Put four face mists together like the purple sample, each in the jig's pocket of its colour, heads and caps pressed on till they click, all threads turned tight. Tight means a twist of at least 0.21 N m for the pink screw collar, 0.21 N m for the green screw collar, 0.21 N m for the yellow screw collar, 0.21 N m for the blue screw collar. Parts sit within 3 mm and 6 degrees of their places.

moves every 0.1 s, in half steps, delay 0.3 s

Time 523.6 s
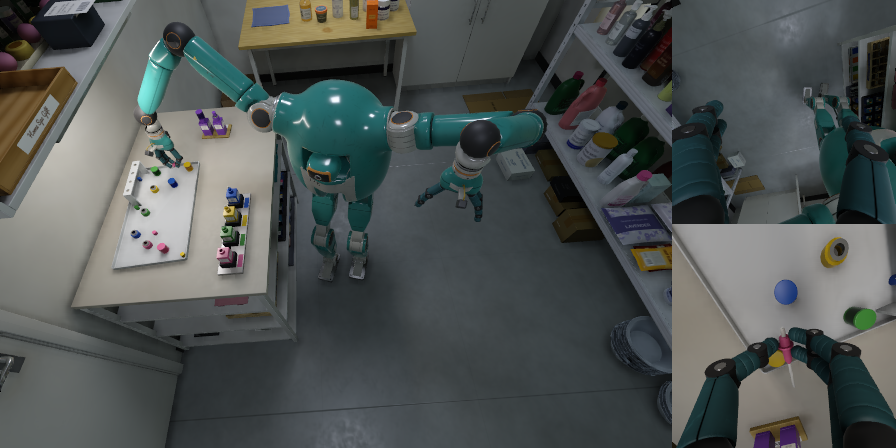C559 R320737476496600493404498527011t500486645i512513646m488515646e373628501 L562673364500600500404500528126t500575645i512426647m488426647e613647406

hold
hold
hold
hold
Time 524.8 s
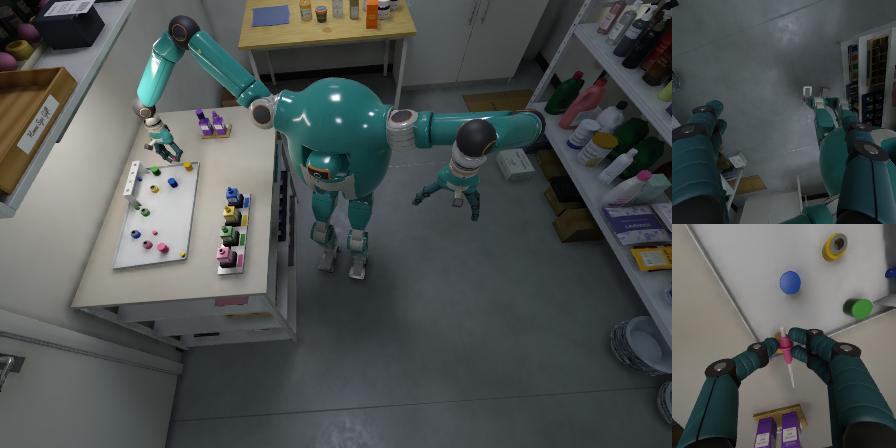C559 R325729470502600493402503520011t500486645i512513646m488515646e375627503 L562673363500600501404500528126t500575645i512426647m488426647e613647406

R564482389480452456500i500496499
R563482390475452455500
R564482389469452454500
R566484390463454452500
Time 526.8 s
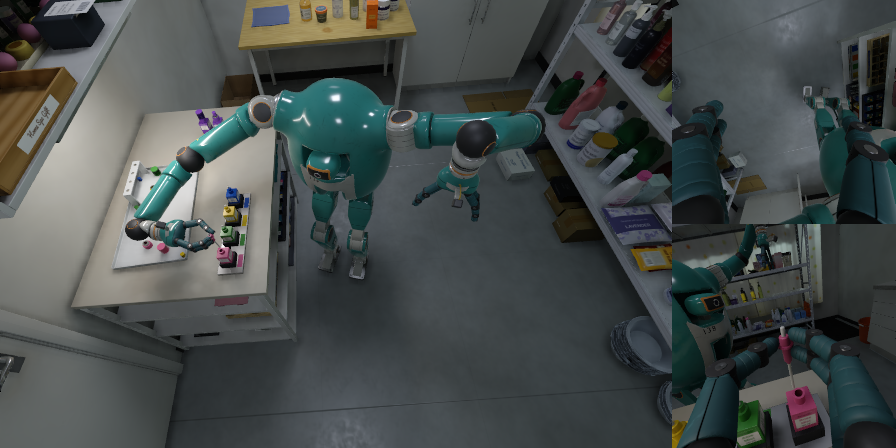C559 R389710369599503488488512401011t500486646i512513647m488514646e359706445 L562673363500600501404500528126t500575645i512426647m488426647e613647406

R498516499498500499500
R498532496497500500500e516524487
R500540497e518528486
R500540500e513520489
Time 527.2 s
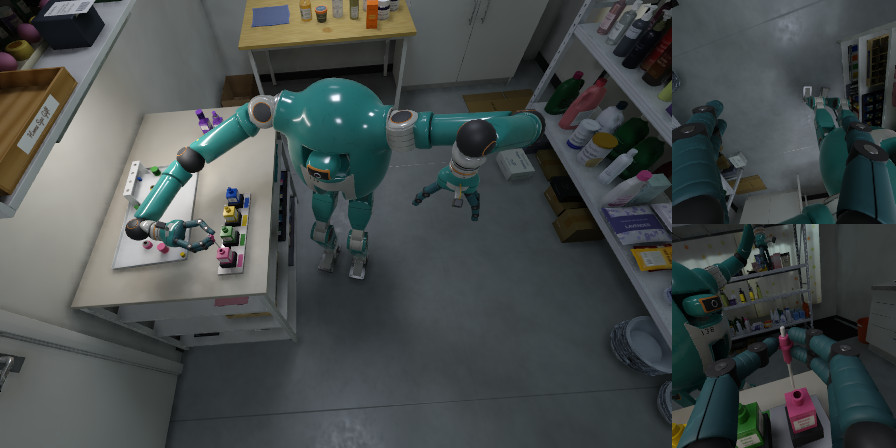C559 R389710369599502488487512402011t500486646i512513647m488514646e359706445 L562673363500600501404500528126t500575645i512426647m488426647e613647406

R500544500e509516491
R500542500
R500536500
R500528500
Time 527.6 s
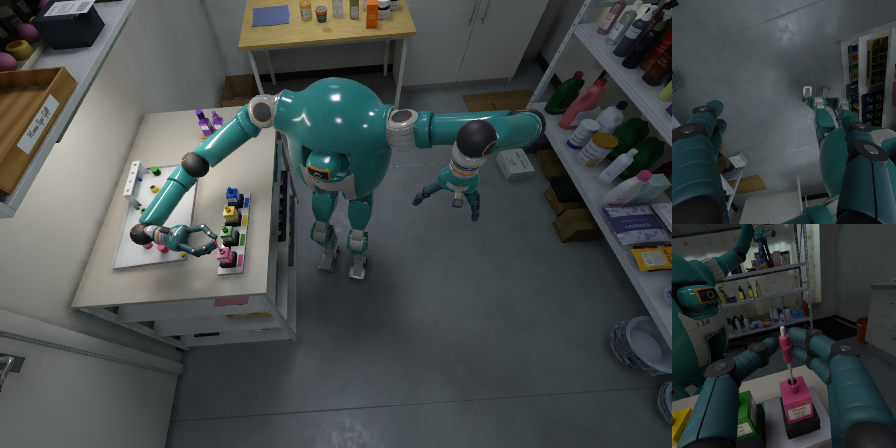C559 R389719368599502488487511401011t500486646i512513647m488514646e362711443 L562673363500600501404500528126t500575645i512426647m488426647e613647406

R501516498
hold
R500500500
hold
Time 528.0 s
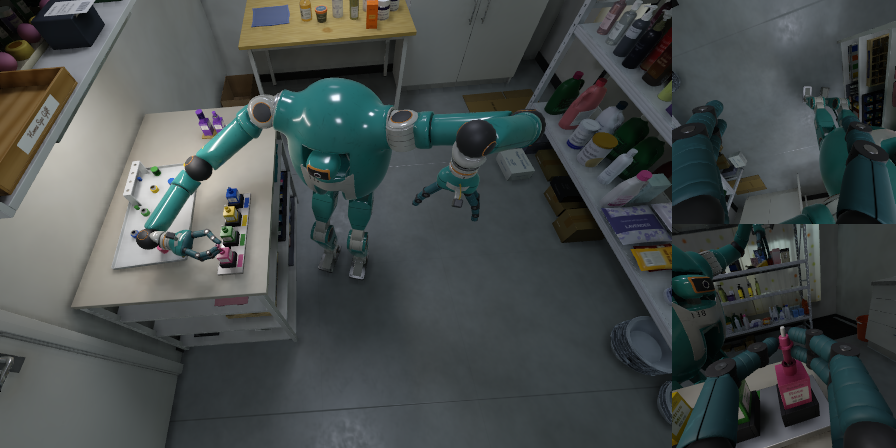C559 R388726368599502487487511401011t500486646i512513647m488514646e364714441 L562673363500600501404500528126t500575645i512426647m488426647e613647406

Rt500503498i500498499m500497499
Rt500501500i500499500m500499500
Rt500499500i500501500m500501500
R500502500t500498500i500502500m500502500
Rt500497500i500504500m500504500
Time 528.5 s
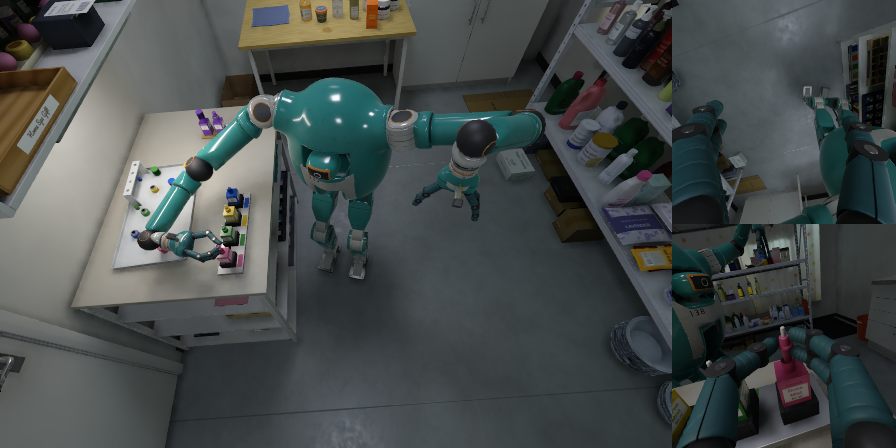C559 R389726368599502488487511401012t500485646i512513647m488515647e364714441 L562673363500600501404500528126t500575645i512426647m488426647e613647406

R500500500t500496500i500505500m500505500
Rt500491500i500510500m500509500
Rm500506500
hold
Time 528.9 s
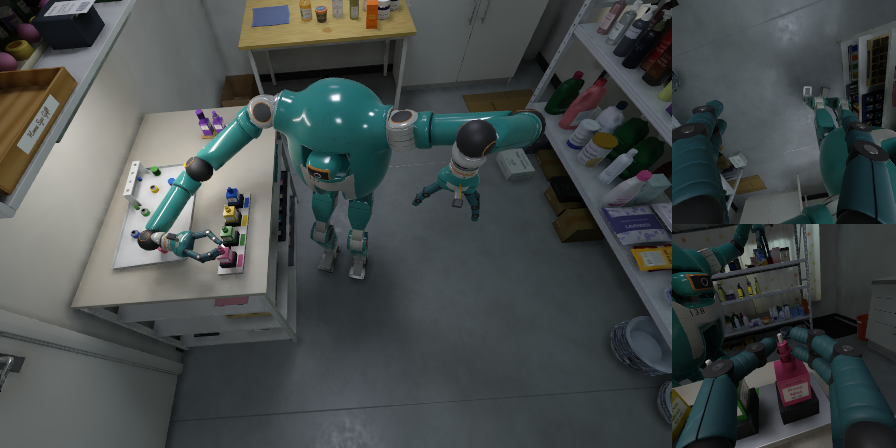C559 R389727368599502488487511401019t500482646i512516647m488518647e364714441 L562673363500600501404500528126t500575645i512426647m488426647e613647406

hold
hold
hold
hold
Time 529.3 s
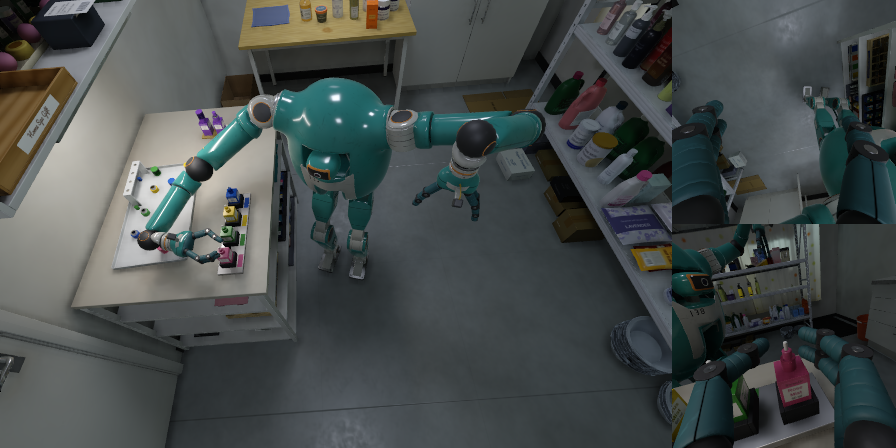C559 R389727368599502488487511401033t500474646i512525647m488524647e364714441 L562673363500600501404500528126t500575645i512426647m488426647e613647406

hold
R487492508495498504500
R467488518487498511500
R440494533474498523500
R419508548459494537500
R403514557444488548500
R397518562435480557500
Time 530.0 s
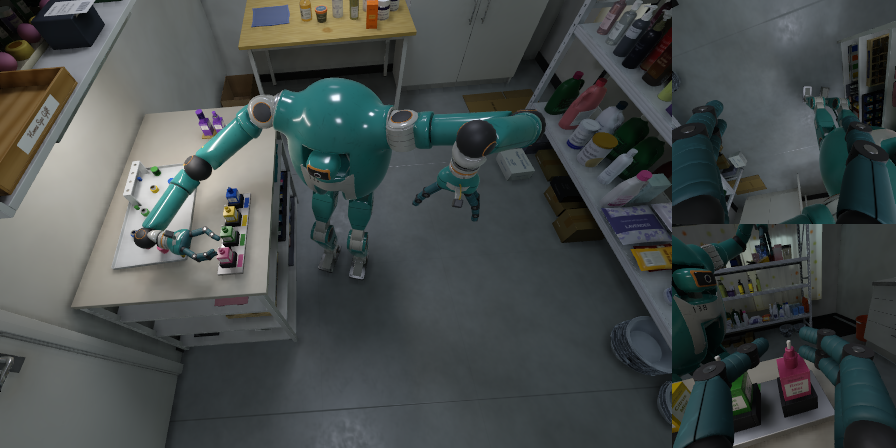C559 R384725371599507488488504401033t500474646i512525647m488524647e362710443 L562673363500600501404500528126t500575645i512426647m488426647e613647406

R398518560432470562500e474444523
R403516557434462561500
R407516554439456562500
R410516554442450562500
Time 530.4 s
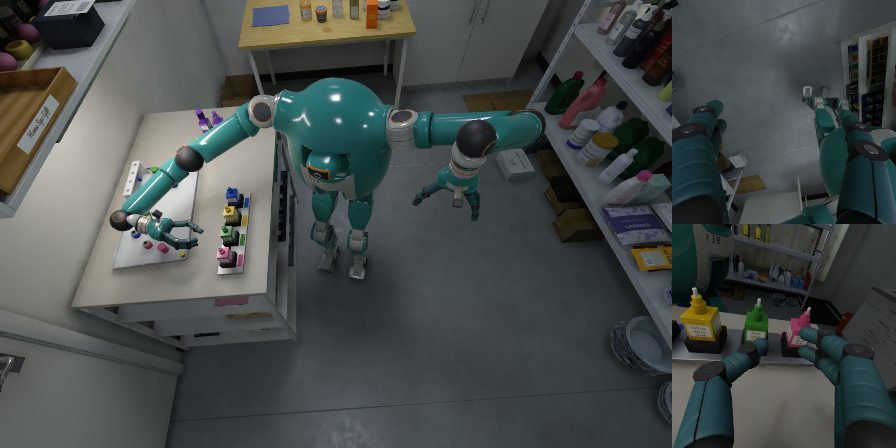C559 R359730385590543489511454412033t500474646i512525647m488524647e356700447 L562673363500600501404500528126t500575645i512426647m488426647e613647406

R414516552448444559500
R414516552454438558500
R411516552458432559500
R410518554467430557500
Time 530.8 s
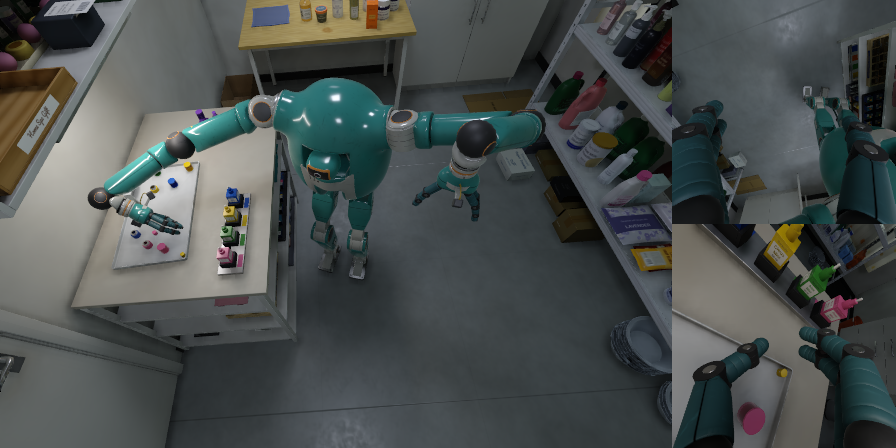C559 R339734397567574492562439450033t500474646i512525647m488524647e352692455 L562673363500600501404500528126t500575645i512426647m488426647e613647406

R406520556475426556500e491468550
R404522559482424553500e494468550
R404522559490428549500
R409518556494438543500
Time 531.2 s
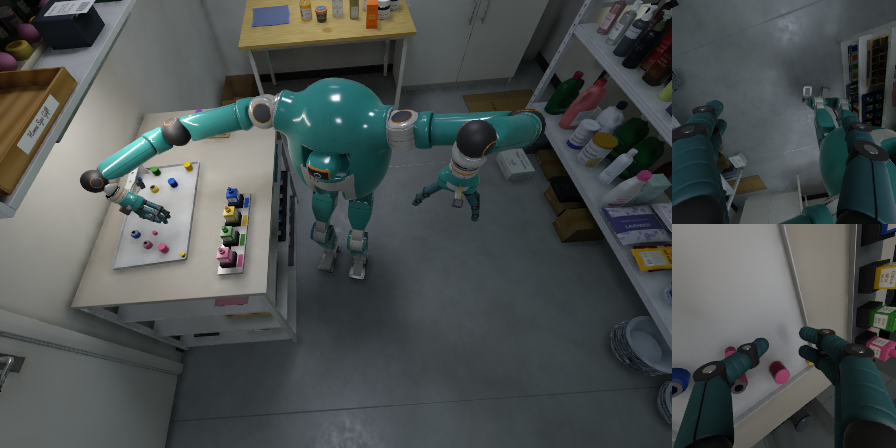C559 R318738408533594496594468507033t500474646i512525647m488524647e349685465 L562673363500600501404500528126t500575645i512426647m488426647e613647406

R431516542499456529500
R452510530500472517500
R475506514500488510500
R492502504
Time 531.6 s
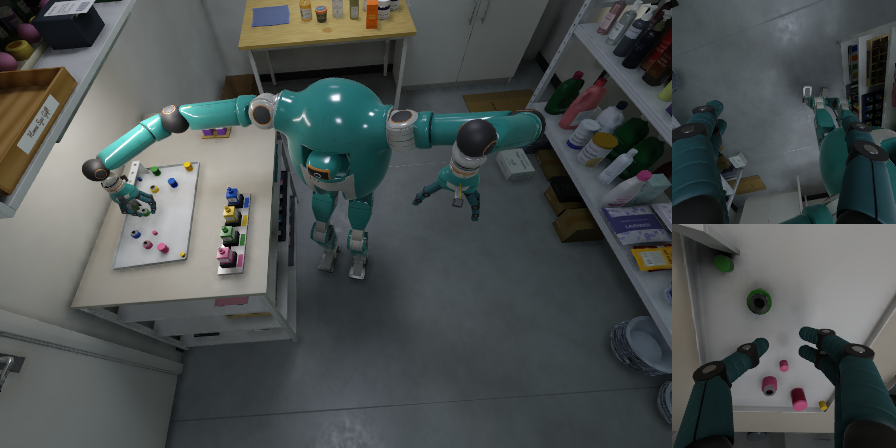C559 R300742419506600500588495547033t500474646i512525647m488524647e349682473 L562673363500600501404500528126t500575645i512426647m488426647e613647406

hold
R500500500500500500500
hold
hold
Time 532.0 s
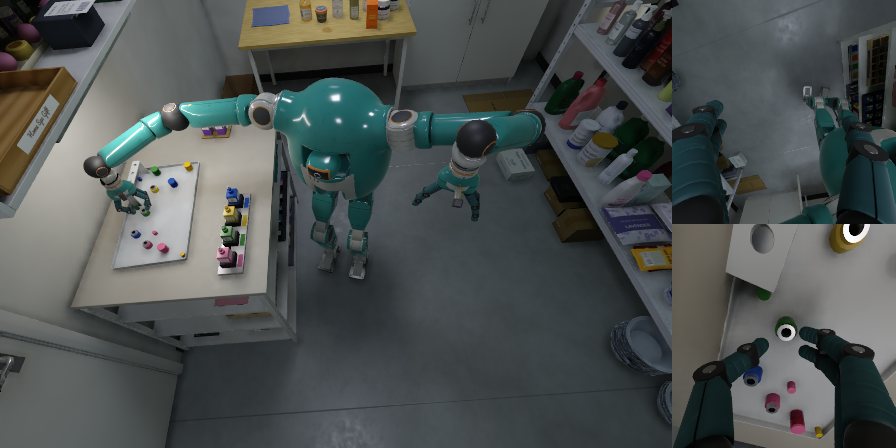C559 R295743422500600500584500555033t500474646i512525647m488524647e349682474 L562673363500600501404500528126t500575645i512426647m488426647e613647406

R499516504
R497530510501500498500
R499536509
R499532502
R500520500
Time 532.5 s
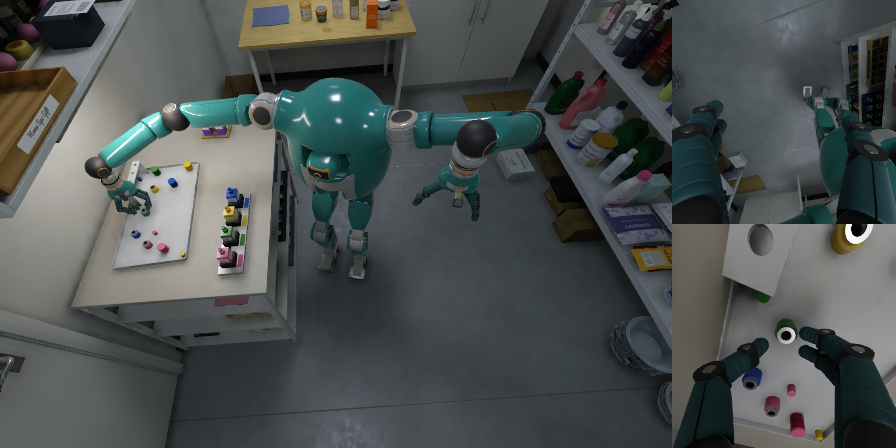C559 R295746423500600500584500555033t500474646i512525647m488524647e349683474 L562673363500600501404500528126t500575645i512426647m488426647e613647406

hold
hold
hold
Rt500505500i500495500m500496500
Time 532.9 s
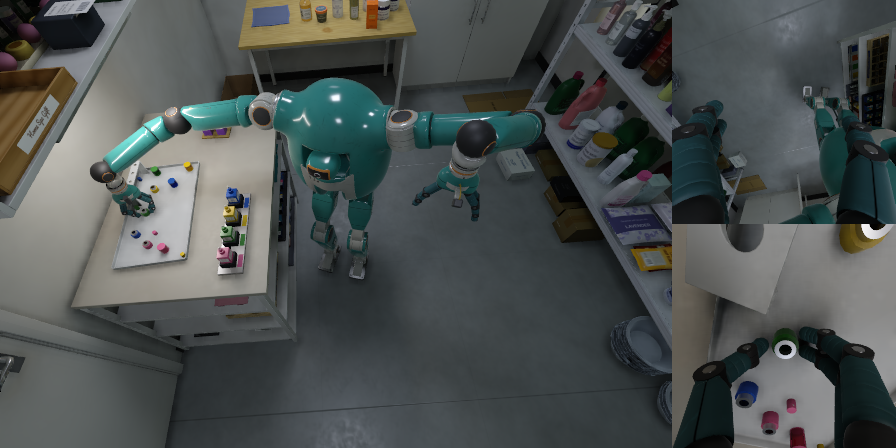C559 R295751423500600500584500555033t500474646i512525647m488524647e349685473 L562673363500600501404500528126t500575645i512426647m488426647e613647406

Ri500494500m500495500
Rt500505500i500494500m500495500
Rt500505500i500494500m500495500
Rt500501500i500499500m500499500
Rt500509497i500494498m500494498
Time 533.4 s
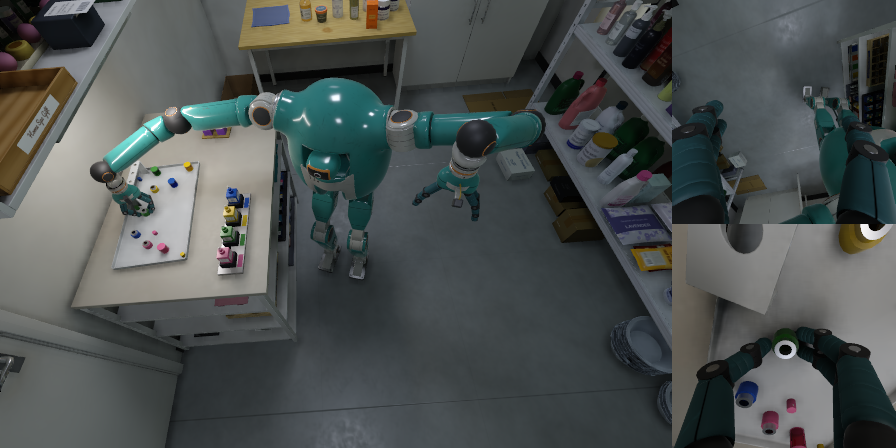C559 R295751423500600500584499555025t500478646i512520647m488520647e349685473 L562673363500600501404500528126t500575645i512426647m488426647e613647406

Rt500517493i500488495m500488495
Rt500522490i500483493m500483493
Rm500484494
Ri500483494m500483494
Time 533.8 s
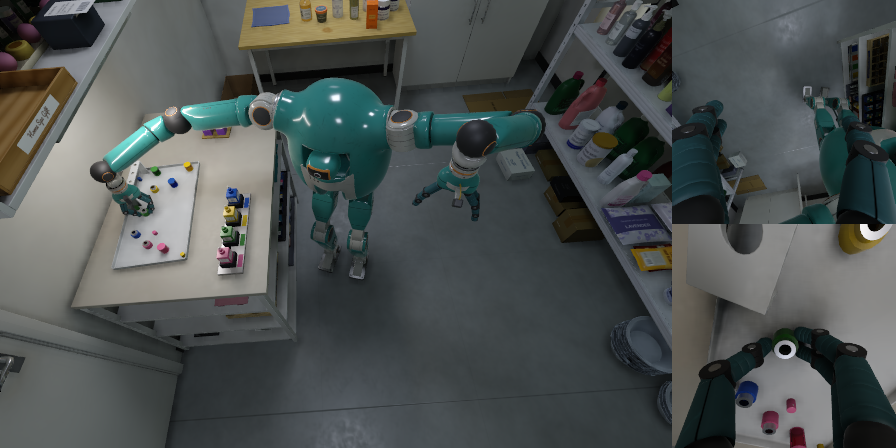C559 R295751423500600500584499555022t500480645i512518647m488519646e349685473 L562673363500600501404500528126t500575645i512426647m488426647e613647406

hold
hold
R513484495500498500500
R534468487500492500500
R563458476500480500500
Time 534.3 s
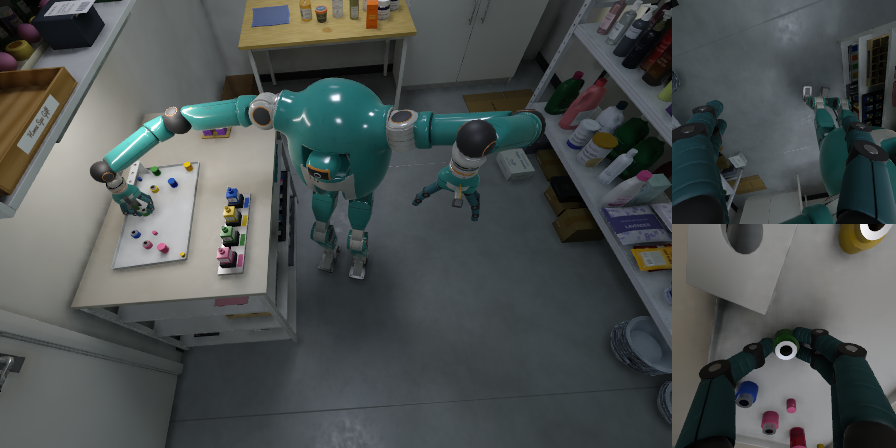C559 R295751423500600500584499555020t500481645i512518647m488519646e349685473 L562673363500600501404500528126t500575645i512426647m488426647e613647406

R590458466498470499500
R608458459498460499500e505444528
R618460454498452499500
R621458454500448497500
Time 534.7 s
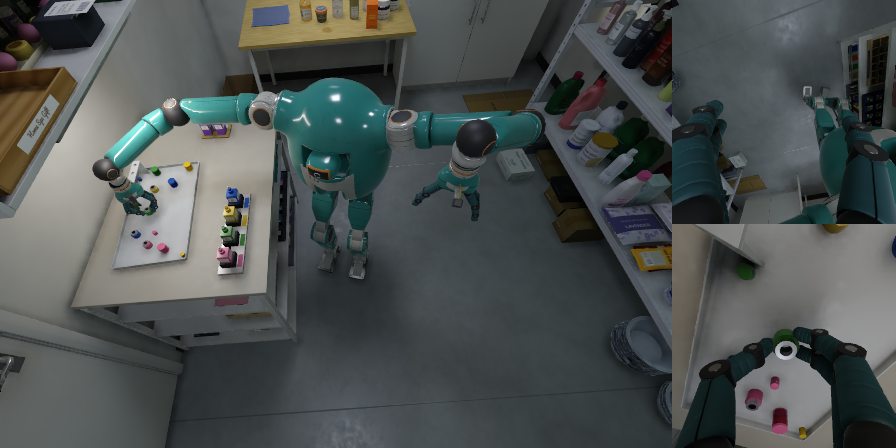C559 R311742417500600500573500569020t500481645i512518647m488519646e349677480 L562673363500600501404500528126t500575645i512426647m488426647e613647406

R624458453500444497500
R624458453498440499500
R624458453498440499500
R622458452500442500500
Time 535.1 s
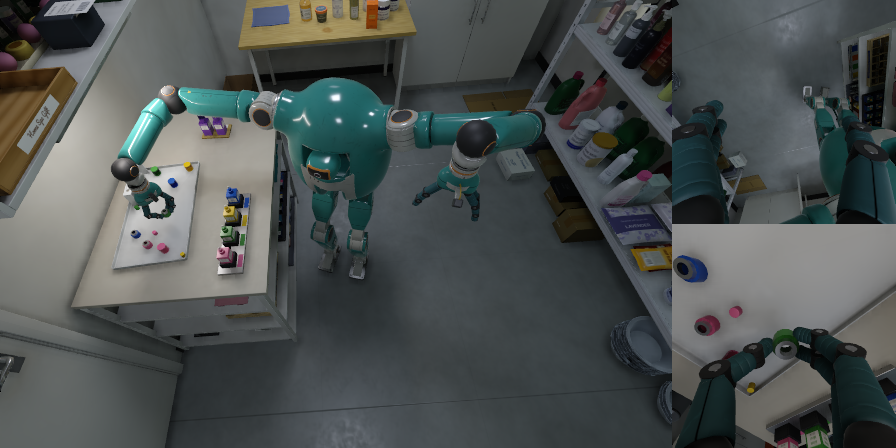C559 R334734409500600500545500589020t500481645i512518647m488519646e350670481 L562673363500600501404500528126t500575645i512426647m488426647e613647406

R621458451500444500500
R621460451500448497500
R618460454500452497500e505524413
R607466460501460498500e509502418
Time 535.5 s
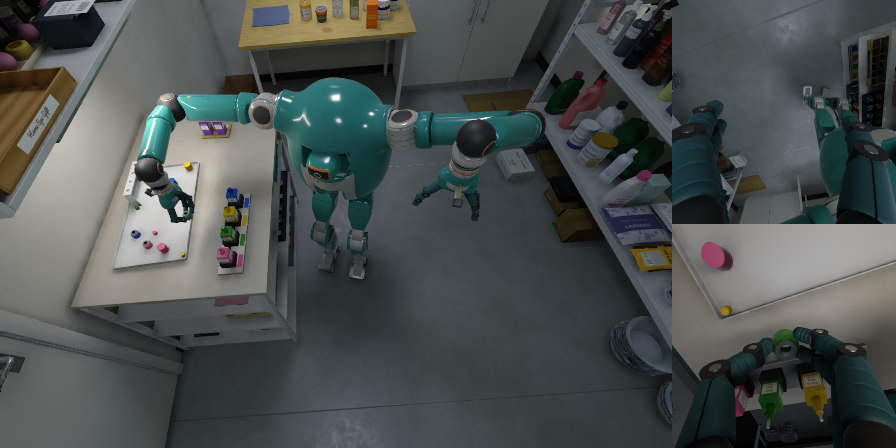C559 R361725399499600500502500600020t500481645i512518647m488519646e349676472 L562673363500600501404500528126t500575645i512426647m488426647e613647406

R589476468500470500500e511490429
R563494476500482500500e510496448
R538510488501492498500e505506472
R516510494
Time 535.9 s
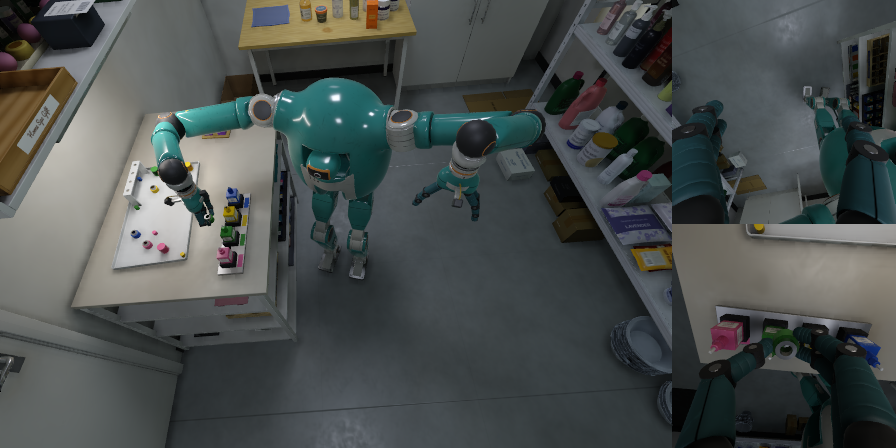C559 R384718390499600500472500596020t500481645i512518647m488519646e351678454 L562673363500600501404500528126t500575645i512426647m488426647e613647406

hold
R500500500498500499500
hold
L500500500
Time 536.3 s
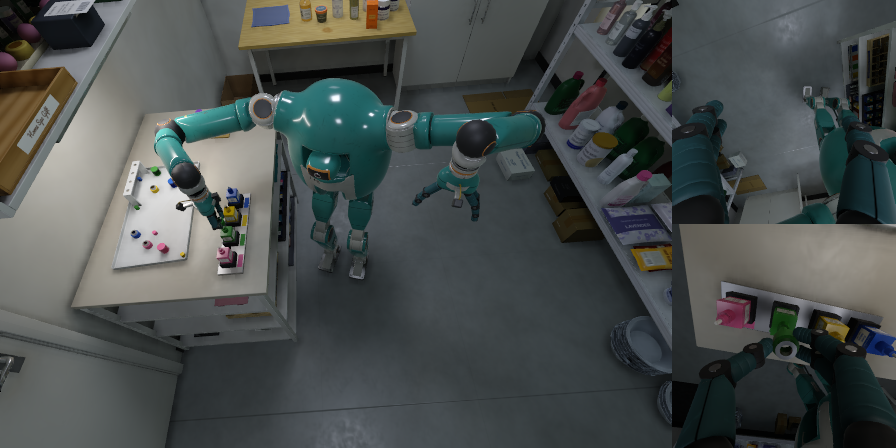C559 R389719389500600500468500595020t500481645i512518647m488519646e352679450 L562673363500600501404500528126t500575645i512426647m488426647e613648406

R498500499
hold
hold
R501514498
R501526496
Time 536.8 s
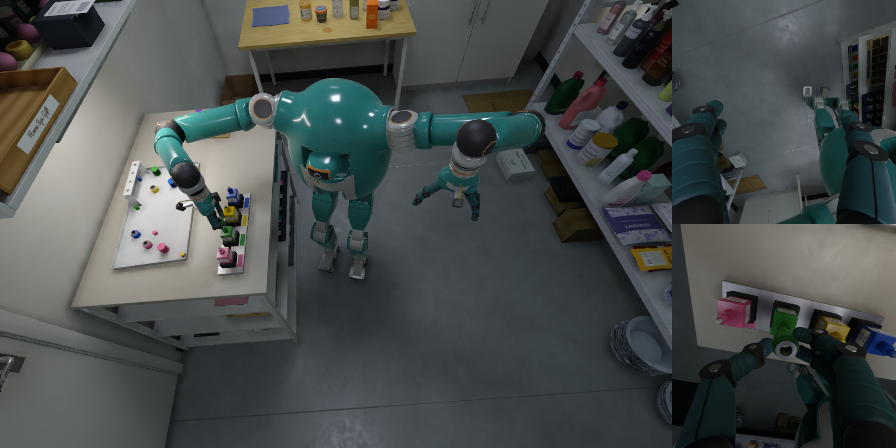C559 R389719388500600500468500595020t500481645i512518647m488519646e352679450 L562673363500600501404500528126t500575645i512426647m488426647e613648406

R500530497
R500528500
R502518501
hold
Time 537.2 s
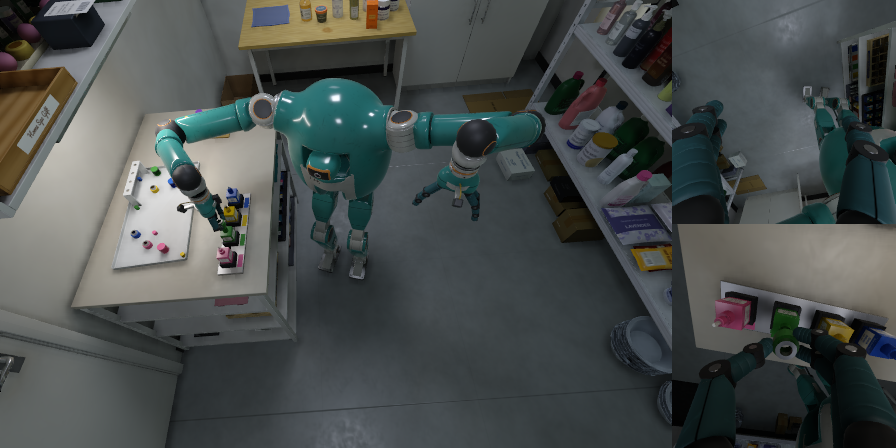C559 R389723388500600500468500595020t500481645i512518647m488519646e352681451 L562673363500600501404500528126t500575645i512426647m488426647e613648406

R500500500
hold
hold
hold
R500502500
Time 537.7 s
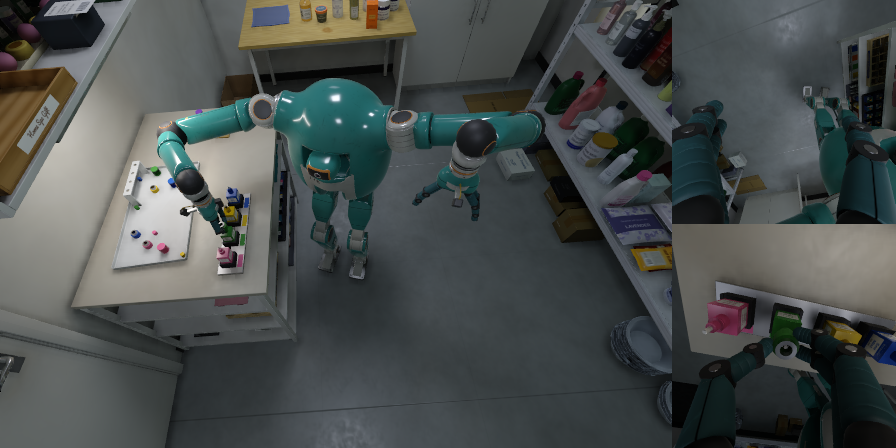C559 R389726388500600500468500595020t500481645i512518647m488519646e352682451 L562673363500600501404500528126t500575645i512426647m488426647e613648406

R500504500
R500506500
R500506500
R500508500
R500512500
R500512500
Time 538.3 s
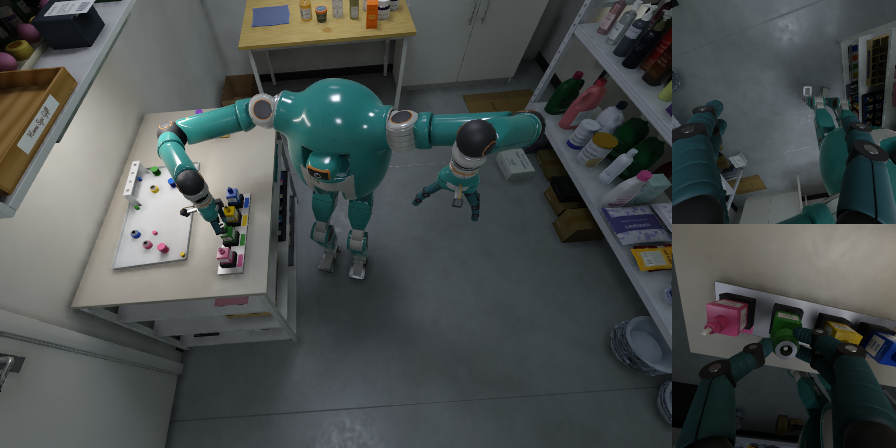C559 R389727388500600500468500595020t500481645i512518647m488519646e352683451 L562673363500600501404500528126t500575645i512426647m488426647e613648406

hold
R500500500
hold
hold
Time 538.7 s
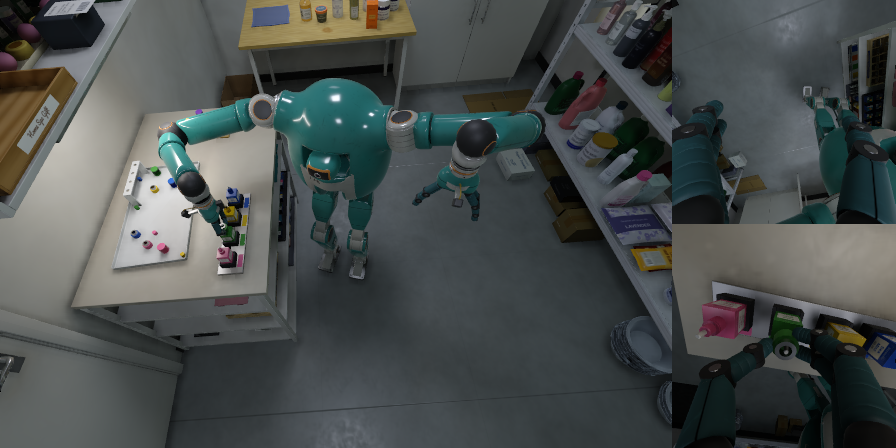C559 R389728388500600500468500595020t500481645i512517646m488519646e352683451 L562673363500600501404500528126t500575645i512426647m488426647e613648406

hold
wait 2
R498500499500508500500t500527486i500478490m500477490
R498502499500522500500t500530484i500475489m500474489
R501502498500540500500t500531484
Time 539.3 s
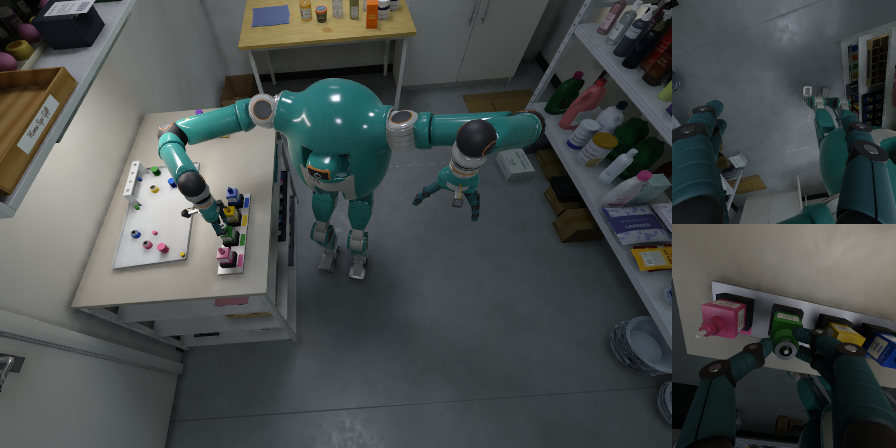C559 R389728388500600500468500595020t500481645i512517646m488519646e352683451 L562673363500600501404500528126t500575645i512426647m488426647e613648406

R501502498500558500500
R498502499500572500500i500476489
R498502499500580500500
R498500499500586500500
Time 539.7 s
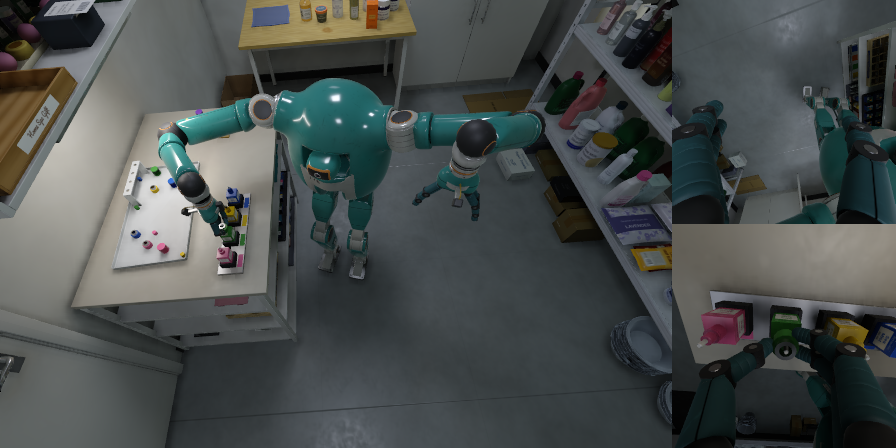C559 R389728388500600500490499599019t500481645i512517646m488518646e352683451 L562673363500600501404500528126t500575645i512426647m488426647e613648406

R498500499500586500500
R498502499500588500500
R498502499500588500500
R500502500500588500500
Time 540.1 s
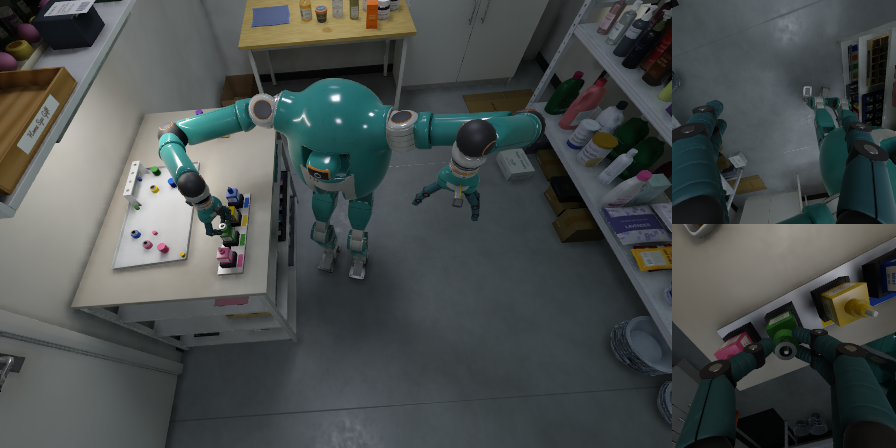C559 R389728388500600501549500587019t500482645i512517646m488518646e352683451 L562673363500600501404500528126t500575645i512426647m488426647e613648406

R500502500500588500500
R497502500500586500500
R497502500502588501500
R500502500502588501500
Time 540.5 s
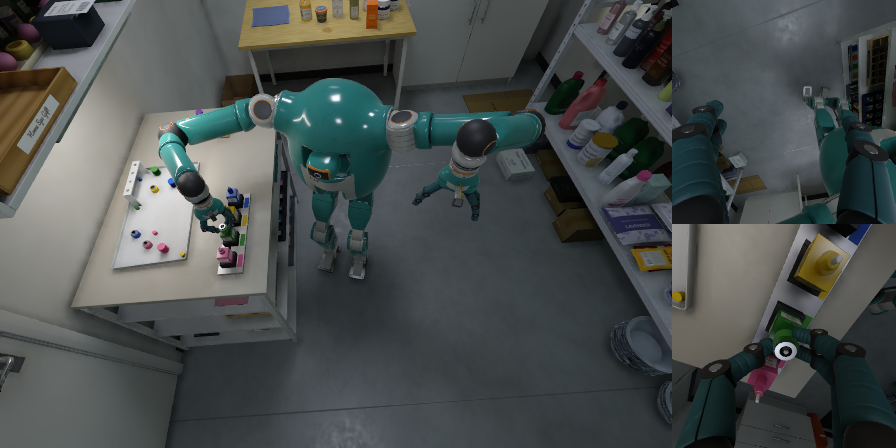C559 R389729388500600500595500532019t500482645i512517646m488518646e352684451 L562673363500600501404500528126t500575645i512426647m488426647e613648406

R500502500500588500500
R500502500500588500500
R499502502502588501500
R499502502502586501500
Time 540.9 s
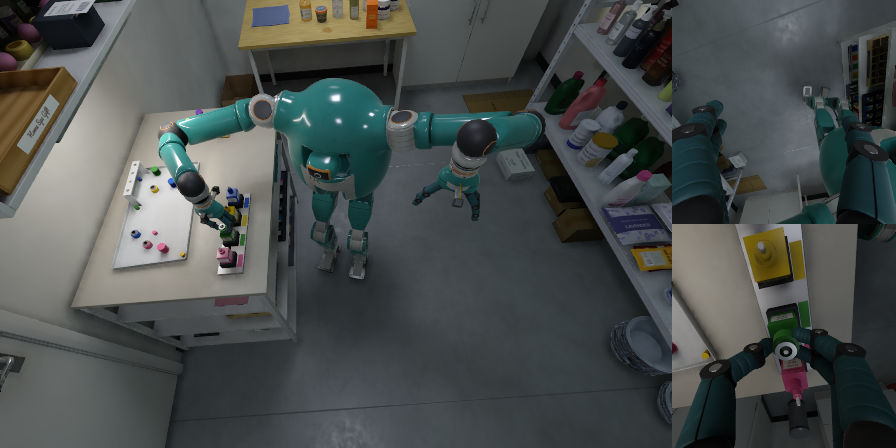C559 R389729388500600500594500467019t500482645i512517646m488518646e352684452 L562673363500600501404500528126t500575645i512426647m488426647e613648406

R500502500500588500500
R500502500501588498500
R500502500503586500500
R500502500502586501500
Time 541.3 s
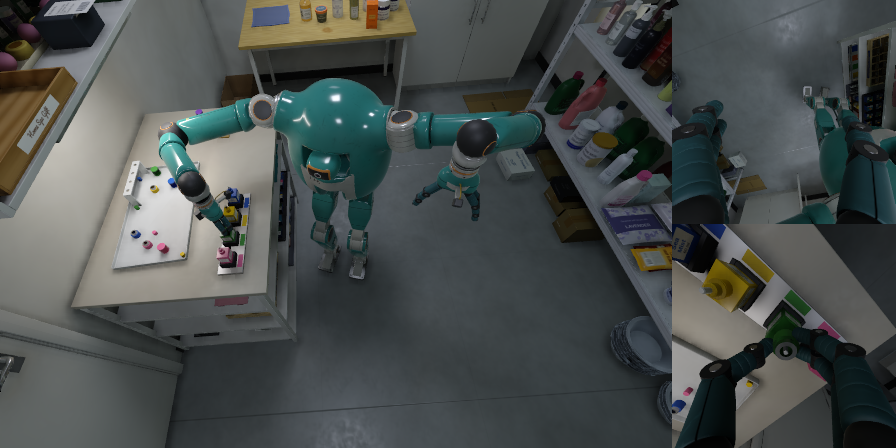C559 R389729389500600500561500421019t500482645i512517646m488518646e352684452 L562673363500600501404500528126t500575645i512426647m488426647e613648406

R500502500502588501500
R500502500501588498500
R500502500501588498500
R500502500502586501500
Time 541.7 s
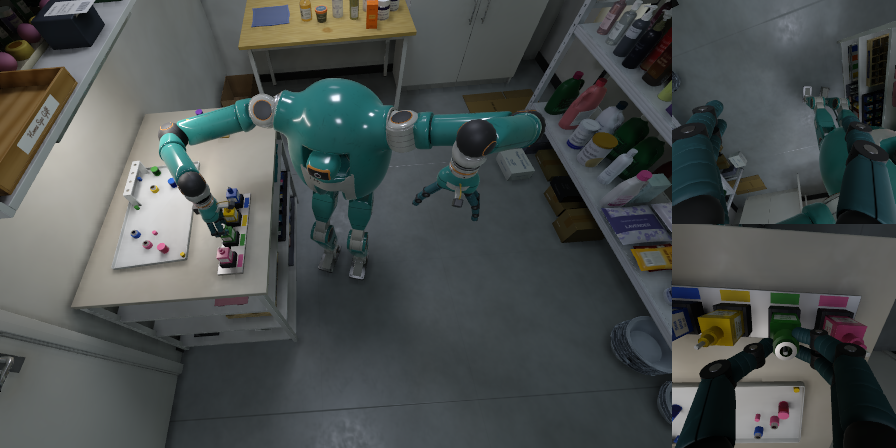C559 R389729388500600500500500400019t500482645i512517646m488518646e352684451 L562673363500600501404500528126t500575645i512426647m488426647e613648406

R500502500502588501500
R500502500501588498500
R500502500501588498500
R500502500501588498500
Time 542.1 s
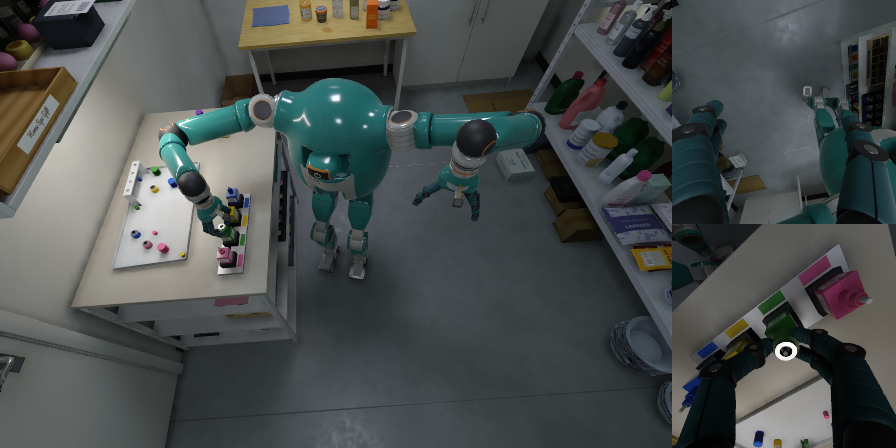C559 R389729388499600500439500421019t500482645i512517646m488518646e352684451 L562673363500600501404500528126t500575645i512426647m488426647e613648406

R501502498500588500500
R501502498502588501500
R501502498503586500500
R500502500501588498500
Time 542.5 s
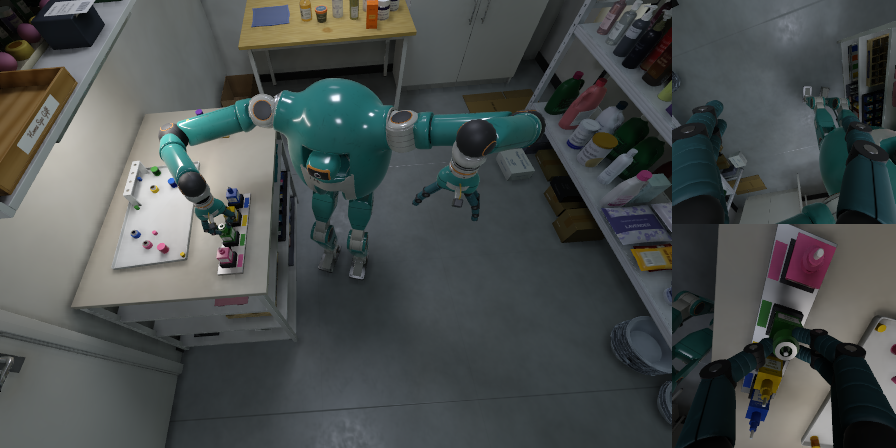C559 R389729388500600500401500483019t500482645i512517646m488518646e352685451 L562673363500600501404500528126t500575645i512426647m488426647e613648406

R500502500501586498500
R500502500500584500500
R501502498500554500500
R501502498498520499500
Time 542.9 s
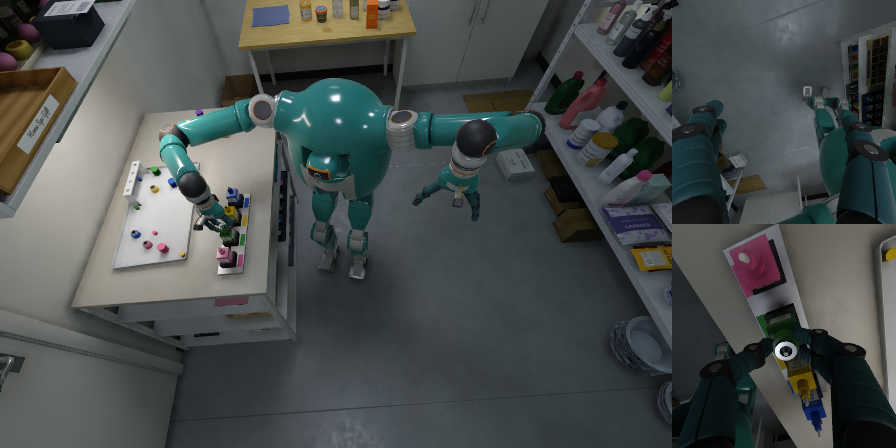C559 R389729388500600500408499539019t500482645i512517646m488518646e352685451 L562673363500600501404500528126t500575645i512426647m488426647e613648406

R501502498498504499500
hold
R500500500t500525488i500480492m500478491
R500500500500492500500t500510496i500492497m500491497
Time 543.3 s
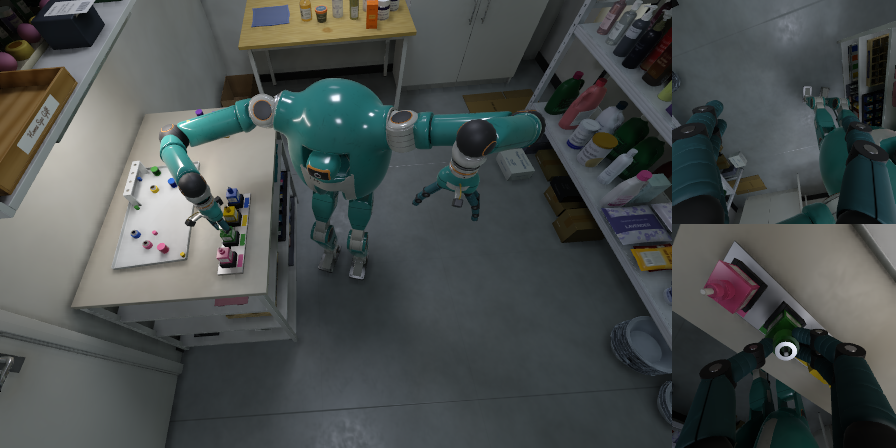C559 R389729388499600500425500567019t500482645i512517646m488518646e352685451 L562673363500600501404500528126t500575645i512426647m488426647e613648406

R500500500500482500500t500499500i500501500m500501500
R500500500498464499500t500498500i500502500m500502500
R500500500498446499500t500498500i500503500m500503500
R500500500500422500500t500497500i500504500m500504500
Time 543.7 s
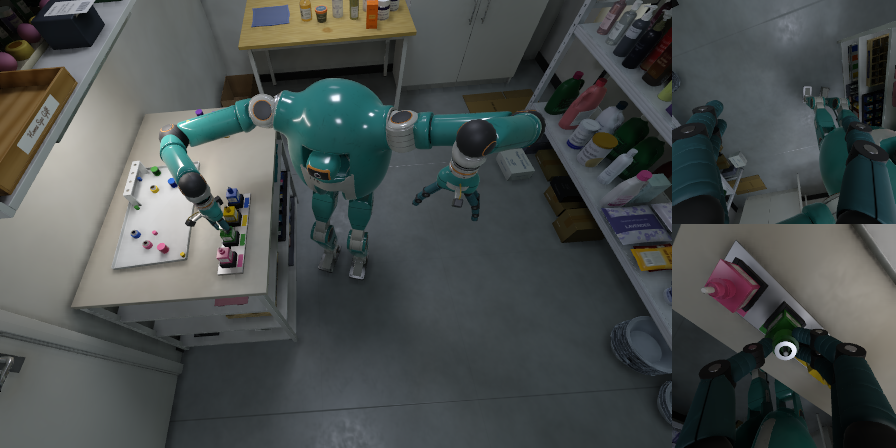C559 R389729388499600500421499562022t500480645i512518646m488519646e352685450 L562673363500600501404500528126t500575645i512426647m488426647e613648406

R500500500500404500500t500495500i500506500m500505500
R500500500498396499500m500503500
R500500503498394499500t500498500m500502500
R500500503499394502500
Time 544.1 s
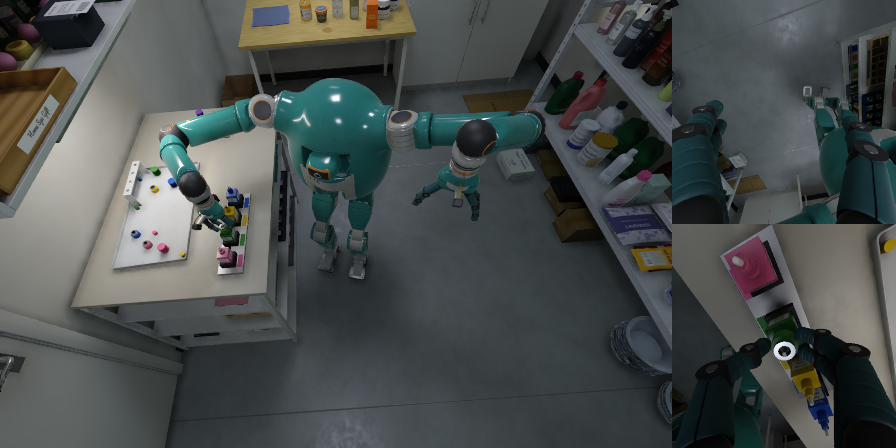C559 R389729388500600500401500511030t500476645i512522646m488524646e352685451 L562673363500600501404500528126t500575645i512426647m488426647e613648406

R499500502499394502500
R499500502500394500500
R499500502500394500500
R498500499498396499500
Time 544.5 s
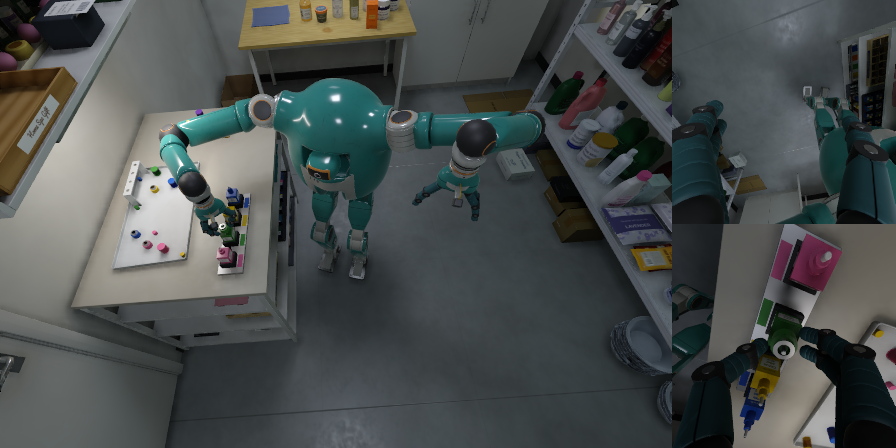C559 R389729388500600500422500437035t500474645i512525646m488525646e352685451 L562673363500600501404500528126t500575645i512426647m488426647e613648406

R498500499498396499500
R497500500499394502500
R499500502499394502500
R500500500500396500500
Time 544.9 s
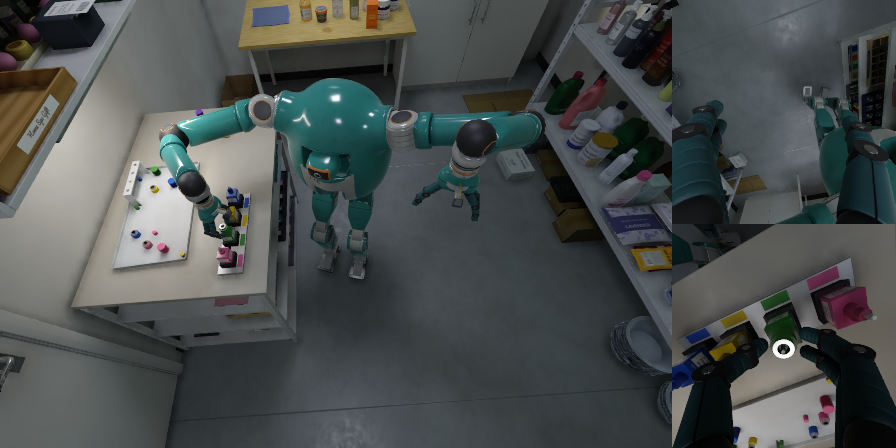C559 R389729388500600500500500400035t500474645i512525646m488525646e352685451 L562673363500600501404500528126t500575645i512426647m488426647e613648406

R498502499498396499500
R498502499498394499500
R498500499499394502500
R501498498499394502500
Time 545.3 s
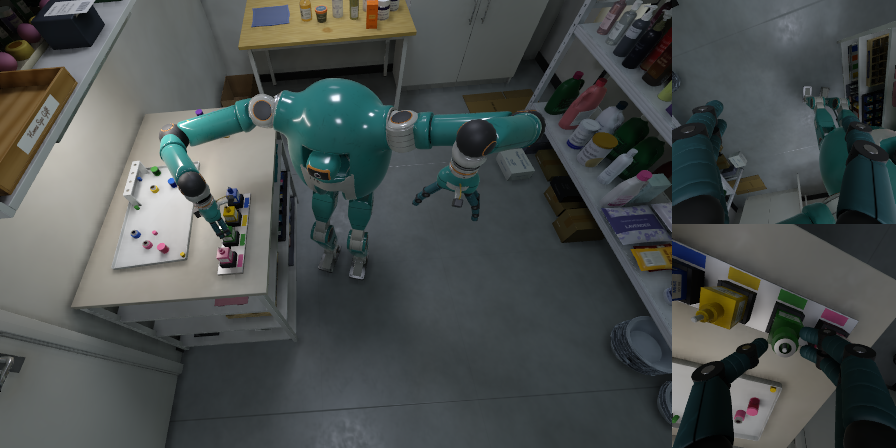C559 R389729388500600500564500423035t500474645i512525646m488525646e352685452 L562673363500600501404500528126t500575645i512426647m488426647e613648406

R501500498500394500500
R501500498500394500500
R501500498498396499500e499492502
R500500500497394500500
